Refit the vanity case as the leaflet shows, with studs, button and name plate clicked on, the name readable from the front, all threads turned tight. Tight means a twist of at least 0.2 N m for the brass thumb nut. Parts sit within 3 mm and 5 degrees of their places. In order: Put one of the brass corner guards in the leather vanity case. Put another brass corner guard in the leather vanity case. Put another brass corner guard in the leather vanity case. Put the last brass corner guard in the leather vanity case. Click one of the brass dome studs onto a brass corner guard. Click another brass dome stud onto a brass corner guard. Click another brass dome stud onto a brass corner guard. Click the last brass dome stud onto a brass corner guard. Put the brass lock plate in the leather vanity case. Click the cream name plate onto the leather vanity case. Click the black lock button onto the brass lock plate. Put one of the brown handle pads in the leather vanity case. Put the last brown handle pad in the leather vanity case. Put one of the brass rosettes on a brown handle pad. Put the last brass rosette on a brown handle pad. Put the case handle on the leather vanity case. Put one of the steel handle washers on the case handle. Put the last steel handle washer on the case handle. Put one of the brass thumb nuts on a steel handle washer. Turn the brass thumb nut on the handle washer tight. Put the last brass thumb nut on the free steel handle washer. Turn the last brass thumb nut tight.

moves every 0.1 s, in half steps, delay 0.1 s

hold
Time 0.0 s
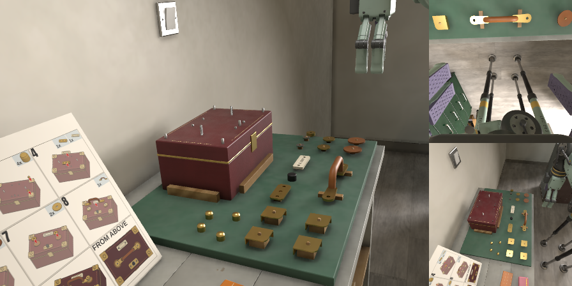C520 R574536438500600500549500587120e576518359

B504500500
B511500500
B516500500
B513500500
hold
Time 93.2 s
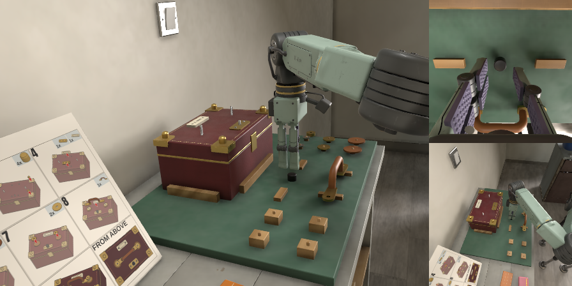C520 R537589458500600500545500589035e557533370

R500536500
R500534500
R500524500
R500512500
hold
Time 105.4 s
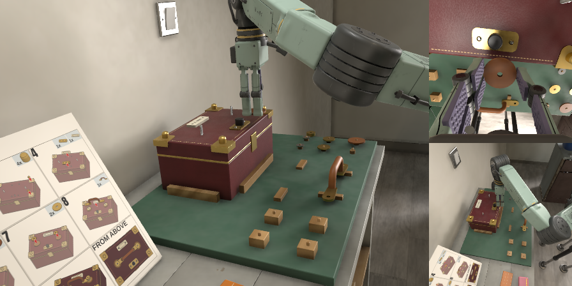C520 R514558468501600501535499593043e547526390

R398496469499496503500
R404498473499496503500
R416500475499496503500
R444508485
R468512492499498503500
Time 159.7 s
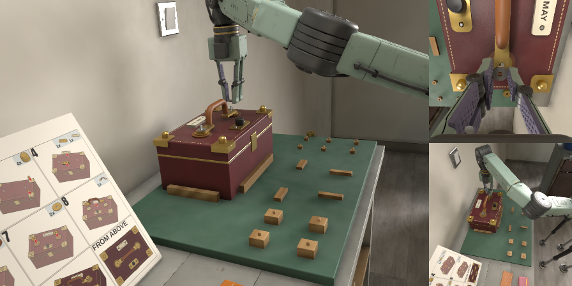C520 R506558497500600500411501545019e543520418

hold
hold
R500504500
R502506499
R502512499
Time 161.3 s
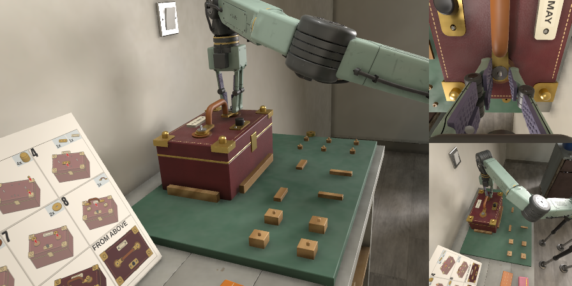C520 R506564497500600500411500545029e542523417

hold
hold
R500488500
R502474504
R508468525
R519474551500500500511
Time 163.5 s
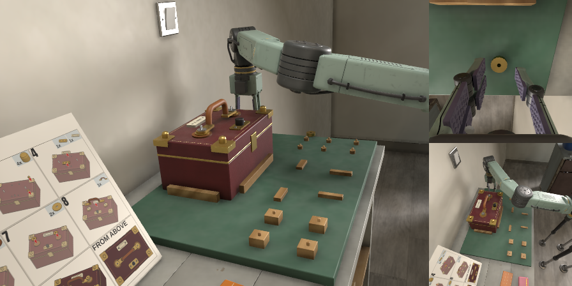C520 R519589534500600500411500545040e542534447

R501516497
R501528497
R502534499
R500528500
R500520500
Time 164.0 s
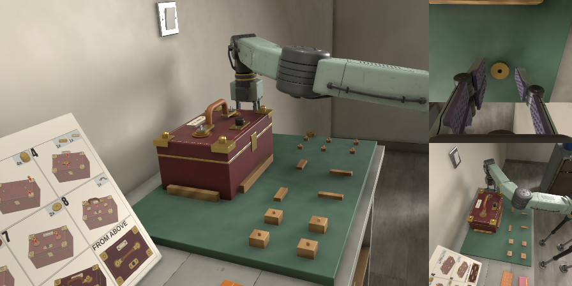C520 R519595534500600500411500545040e541537447

R499510498
hold
R500500500
R500500500500500500460
hold
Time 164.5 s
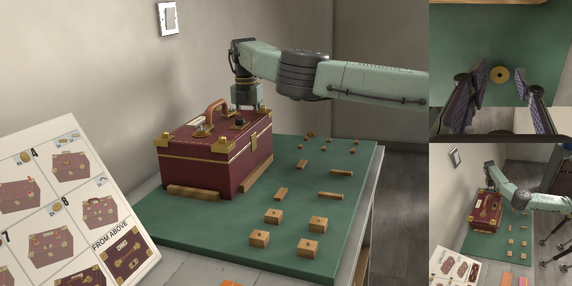C520 R519596534500600500411500545039e541538446

R500500500
hold
hold
hold
hold
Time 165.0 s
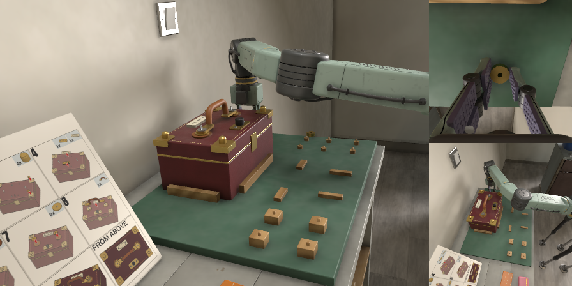C520 R519596534500600500411500545024e541538446

hold
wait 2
R500488500
R499472498
R496450491500498500500
R491434480500496500500
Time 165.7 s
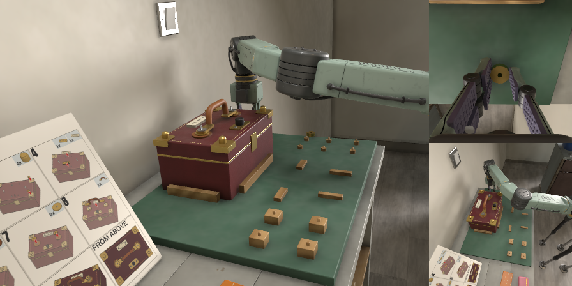C520 R519593534500600500411500545024e541536446

R486414467500494500500
R482404458500492500500
R480402452500490500500
R478408448500488500500
R472412438500486500500
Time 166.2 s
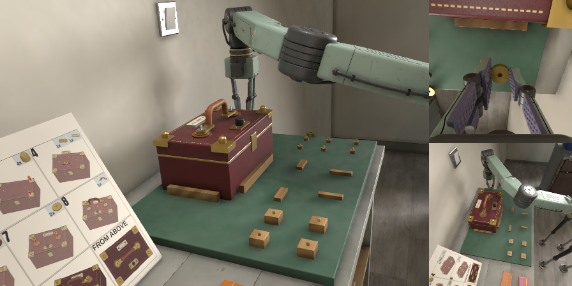C520 R515570524500600500408500539024e543524438

R470422428499486498500
R466432419497484499500
R462440416498482501500
R461452412500480500500
R458462407500480500500
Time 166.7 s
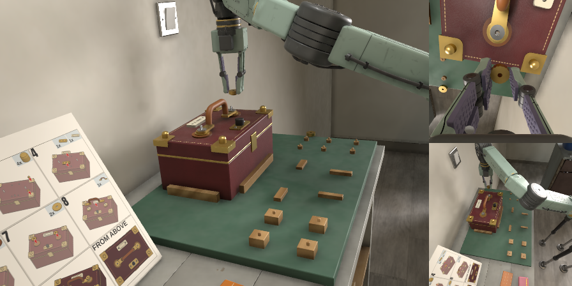C520 R506552504500600500403500525024e545516425

R455474399499480498500
R458486401497480499500
R458496401498478501500
R455500398500478500500
R455500399500480500500
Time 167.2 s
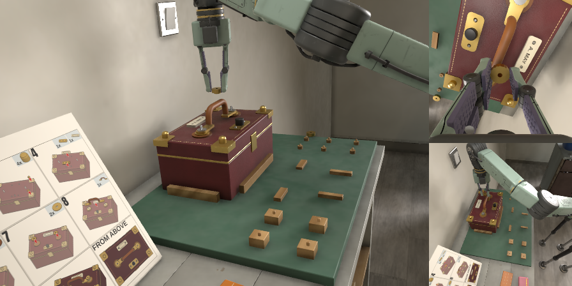C520 R495547479500600500400500507024e547515408

R457504403500480500500
R470526428498484501500
R481548456498490501500
R490552482
R496540495
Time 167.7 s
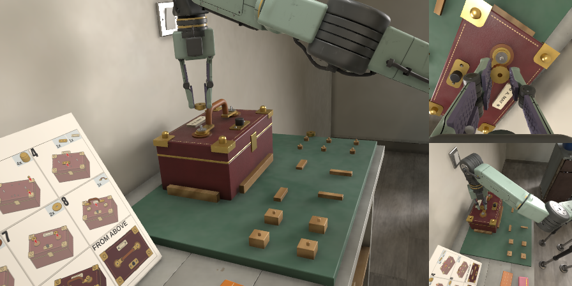C520 R487553460500600500400500493024e547519398

R500520500
R502510499
hold
hold
hold
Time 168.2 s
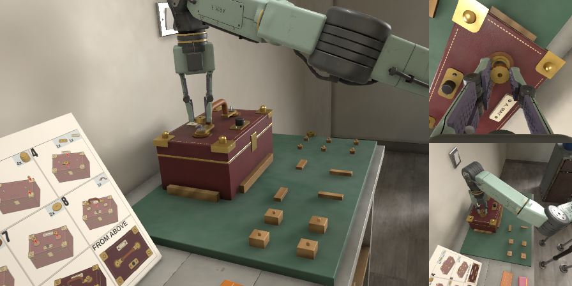C520 R487558460500600500400500493024e547520397

R500502500
R500504500
R500510500
R500512500
R500514500
R500512500
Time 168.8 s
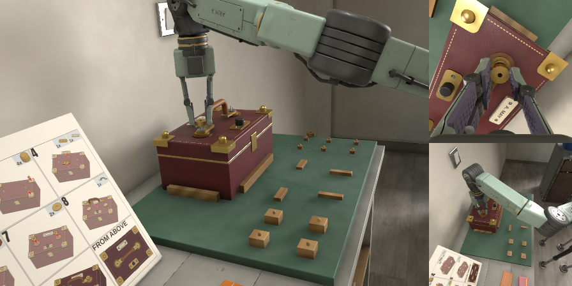C520 R487560460500600500400500493024e547521396

hold
hold
R500504500500544500500
R500504500500588500500
R500504500499612498500
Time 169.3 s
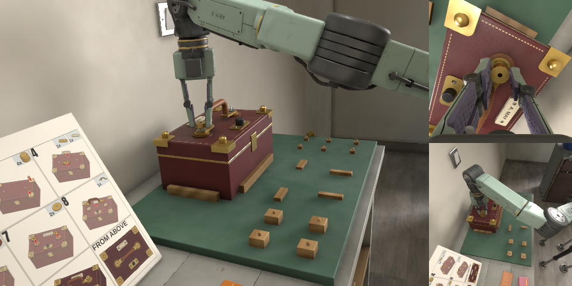C520 R487561460499600500403499522024e546523396

R500504500499614498500
R500504500500614500500
R500504500500614500500
R500504500500614500500
R500504500498610501500
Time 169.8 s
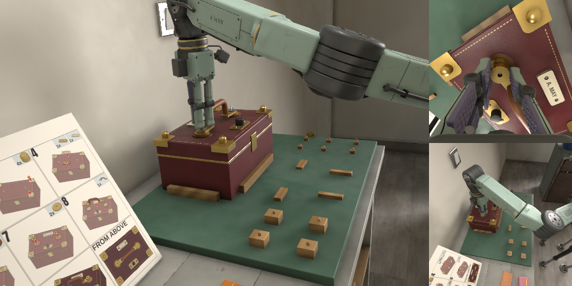C520 R487561460500600501466499594024e545526396

R500504500498570501500
R500504500500522500510
R500502500499460498507
R500500500499416498500
R503496501500392500500
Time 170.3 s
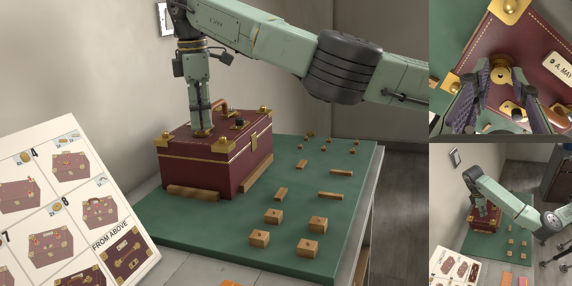C520 R487561460500600500468500595031e545527396

R502498499500382500500
R499500498500378500500
R497500499500382500500
R500500500500396500500
R500500500500410500486
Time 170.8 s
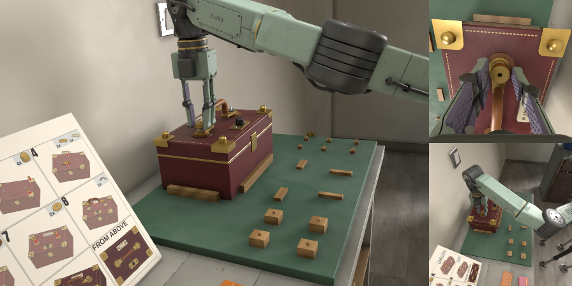C520 R487561460500600500402500522031e546523396

R500500500500442500500
hold
R500500500500532500500
R502500499500582500500
R502500499500610500500
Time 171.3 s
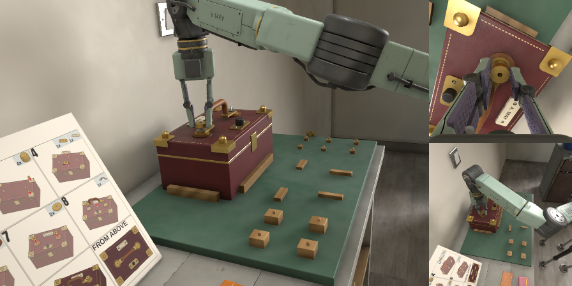C520 R487561460500600500403500523024e546523396

R502500499500612500500
R500500500500614500490
R500500500500614500500
R502500499500612500500
R502500499500604500500
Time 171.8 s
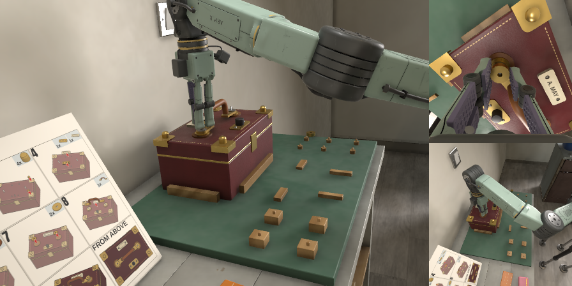C520 R487561460500600500466500594024e545527396

R500500500500570500500
R500500500500522500510
R500500500500460500507
R500500500500414500500
R500500500500388500500
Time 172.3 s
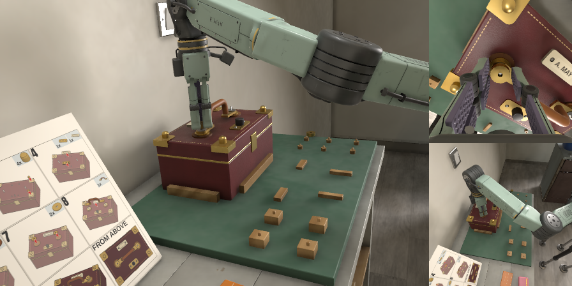C520 R487561460500600500468500595031e545527396

R500498500500382500500
R500498500500378500500
R499500498500382500500
R499500498500394500500
R499500498500412500486
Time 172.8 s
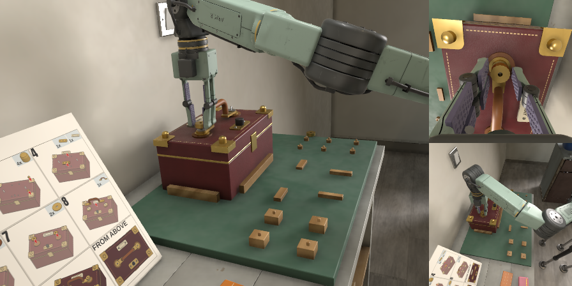C520 R487561460500600500403500523031e546523396

R500500500500440500500
R500500500500476500500
R500500500500532500500
R500500500500582500500
R500500500500608500500
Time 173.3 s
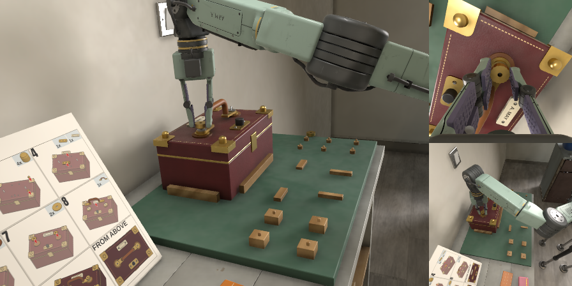C520 R487561460500600500403500523024e546523396

R500500500500612500490
R502500499500610500500
R502500499500614500500
R502500499500612500500
R502500499500604500500
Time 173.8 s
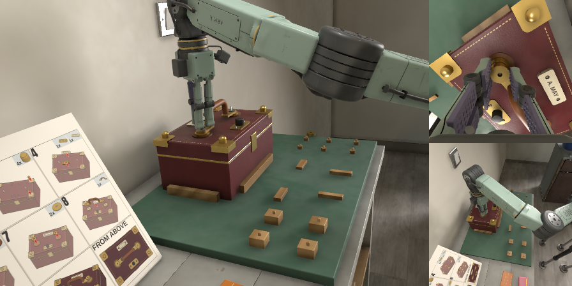C520 R487561460500600500467500594024e545527396

R500500500500568500500
R500500500500522500510
R500500500500460500507
R500500500500414500500
R500500500500388500500
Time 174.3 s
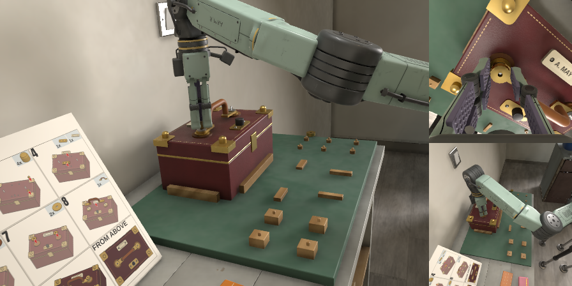C520 R487561460500600500467500594031e545527396

R500500500500384500500
R500500500500380500500
R500500500500382500500
R499500498502394499500
R499500498502412499486
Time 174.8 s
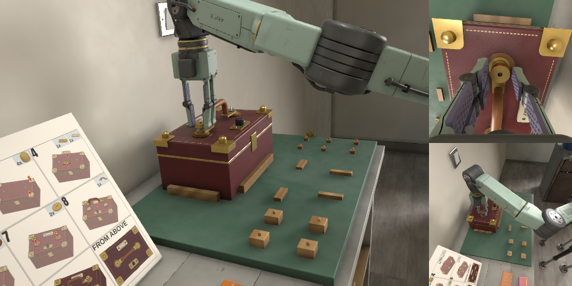C520 R487561460500600500403500523031e546523396

R499498498500440500500
hold
R501500502500532500500
R501500502500582500500
R501500502500610500500
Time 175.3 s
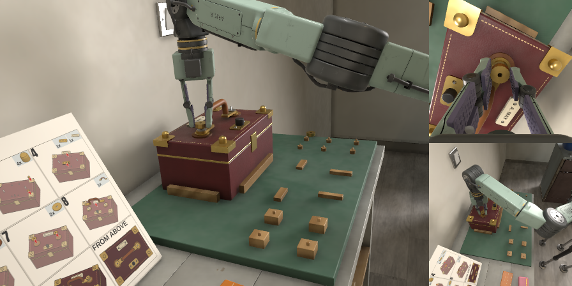C520 R487561460500600500402500522024e546523396

R501500502500614500490
R502500499500614500500
R502500499500614500500
R502500499500614500500
R502500499500608500500
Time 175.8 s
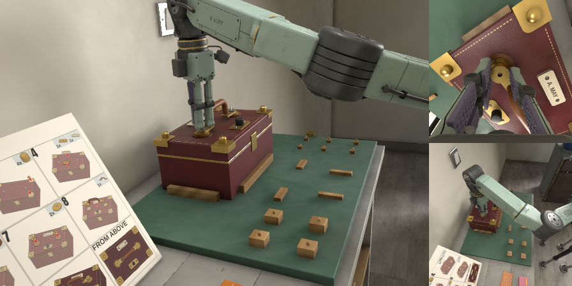C520 R487561460500600500467500594024e545527396

R502500499500568500500
hold
R500500500500504500500
hold
hold
R500500500500456500510
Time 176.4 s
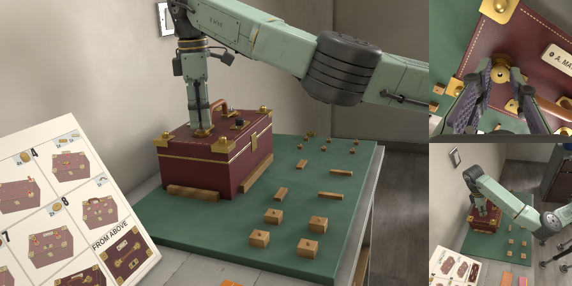C520 R487561460500600500497500600024e544528396

R500500500500410500506
R500500500500384500500
R500500500500384500500
R499500498502382499500
R499500498502384499500
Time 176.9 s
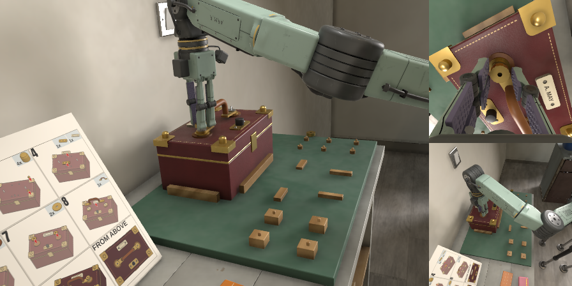C520 R487561460500600499425500566030e545525396

R499500498500392500500
R500500500500412500487
R500498500500442500500
R500500500500476500500
R500500500500532500500
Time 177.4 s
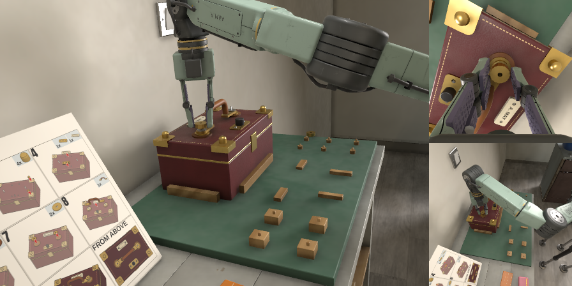C520 R487561460500600500400500497025e546522396

R500500500500582500500
R500500500500608500500
R500500500500614500490
R500500500500612500500
R500500500500612500500
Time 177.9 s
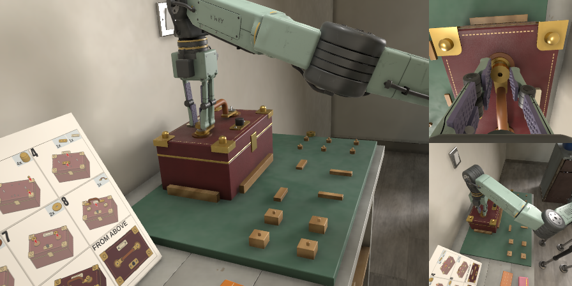C520 R487561460500600500426500567024e545526396

R500500500500612500500
R500500500500604500500
R500500500500568500500
R500500500500520500510
R500500500500460500507
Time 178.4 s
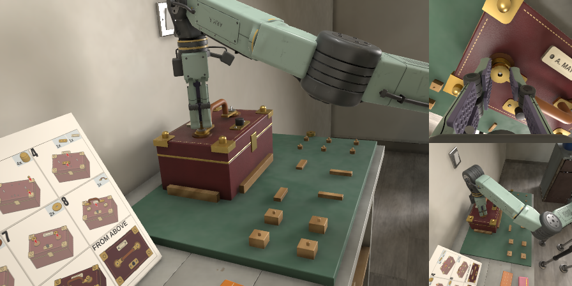C520 R487561460500600500496500600024e544528397

R500500500500414500500
R500500500500388500500
R500500500500382500500
R500500500500380500500
R500500500500382500500
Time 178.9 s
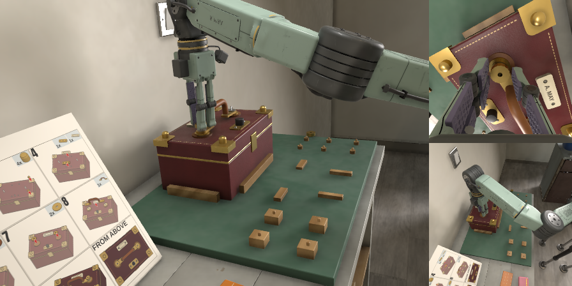C520 R487561460500600500425500566031e545525396

R500500500500394500500
R499500498500414500486
R499500498500440500500
R500500500500476500500
R500500500500532500500
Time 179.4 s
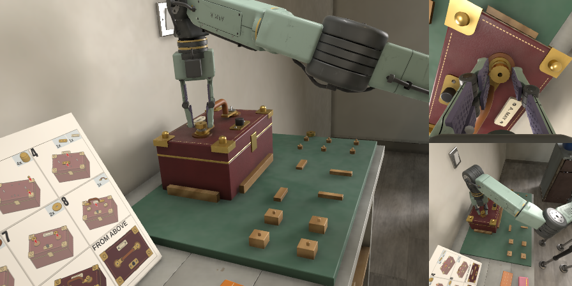C520 R487561460500600500400500497031e546522396

R500500500500582500500
R500500500500608500500
R500500500500612500500
R500500500500612500500
R500500500500612500500
